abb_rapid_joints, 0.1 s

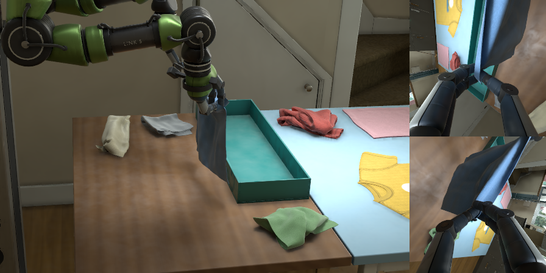R joints 4 -15 115 6 -97 -56, 430 -148 264, 43 59 -69, 42 54 73, 0, tips 0 -6 145, 12 -1 146, -12 3 148. L joints -27 -14 119 3 -104 32, 428 86 282, 64 1 -77, -76 -9 -64, 0, tips 0 5 146, 12 -6 148, -12 -5 146. Torso joints 835. Base. Camera 127 -1543 788, 18 90 -39, 98 -18 4
T_ROB_R: MoveAbsJ [4.0,-15.0,115.2,6.0,-97.1,-56.3], vmax, fine, tool0;
T_ROB_R: g_MoveTo 0.0;
T_ROB_R: Set_thumb [0.0,-5.7,145.5];
T_ROB_R: Set_index [11.5,-0.5,146.2];
T_ROB_R: Set_middle [-11.5,2.9,147.5];
T_ROB_L: MoveAbsJ [-26.6,-13.7,119.2,2.9,-103.9,31.7], vmax, fine, tool0;
T_ROB_L: g_MoveTo 0.0;
T_ROB_L: Set_thumb [0.0,4.9,146.1];
T_ROB_L: Set_index [11.5,-5.8,148.2];
T_ROB_L: Set_middle [-11.5,-4.5,146.3];
Set_torso [835.1];
Set_base [0.0,0.0,0.0];

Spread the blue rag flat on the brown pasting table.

T_ROB_R: MoveAbsJ [4.1,-15.1,115.3,6.0,-97.1,-56.1], vmax, fine, tool0;
T_ROB_R: Set_thumb [0.0,7.8,138.2];
T_ROB_R: Set_index [11.5,-10.2,141.1];
T_ROB_R: Set_middle [-11.5,-9.9,141.2];
T_ROB_L: MoveAbsJ [-26.6,-13.8,119.2,2.9,-103.9,31.7], vmax, fine, tool0;
T_ROB_L: g_MoveTo 0.4;
T_ROB_L: Set_thumb [0.0,-10.8,138.2];
T_ROB_L: Set_index [11.5,9.1,141.4];
T_ROB_L: Set_middle [-11.5,5.3,141.8];
Set_base [-0.1,0.0,0.0];
